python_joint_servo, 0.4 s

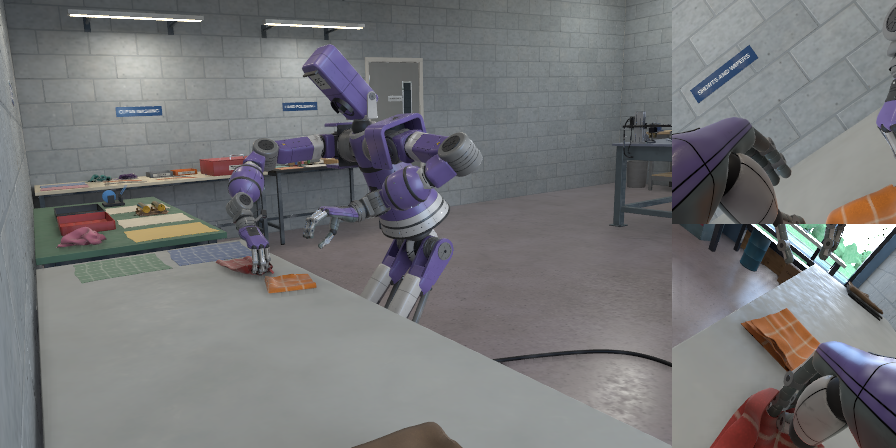R joints 118 6 -126 65 -27 34 108, 534 90 818, 0 4 -100, -4 100 4, 0, tips 12 46 121, 25 49 124, 4 57 125, -12 50 121. L joints 12 91 -29 143 -38 -59 113, 437 279 933, 64 0 -76, -76 0 -64, 41, tips 15 -19 125, 21 -75 126, 4 -75 125, -13 -75 122. Torso joints 410. Base. Camera 1115 1665 1257, -47 -86 -18, -87 48 -5
right.servo_j([2.061, 0.111, -2.205, 1.134, -0.477, 0.586, 1.888])
right.gripper.move(0.000)
right.move_thumb(0.012, 0.046, 0.121)
right.move_index(0.025, 0.049, 0.124)
right.move_middle(0.004, 0.057, 0.125)
right.move_ring(-0.012, 0.050, 0.121)
left.servo_j([0.218, 1.585, -0.509, 2.491, -0.660, -1.027, 1.966])
left.gripper.move(0.041)
left.move_thumb(0.015, -0.019, 0.125)
left.move_index(0.021, -0.075, 0.126)
left.move_middle(0.004, -0.075, 0.125)
left.move_ring(-0.013, -0.075, 0.122)
torso.move(0.410)
base.move(0.000, 0.000, 0.000)

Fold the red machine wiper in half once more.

right.servo_j([2.033, 0.255, -2.073, 1.218, -0.505, 0.612, 1.829])
right.move_thumb(0.019, 0.071, 0.108)
right.move_index(0.019, 0.036, 0.117)
right.move_middle(0.004, 0.045, 0.120)
right.move_ring(-0.012, 0.049, 0.121)
left.servo_j([0.219, 1.584, -0.509, 2.492, -0.659, -1.028, 1.964])
left.move_middle(0.004, -0.074, 0.125)
left.move_ring(-0.013, -0.074, 0.122)
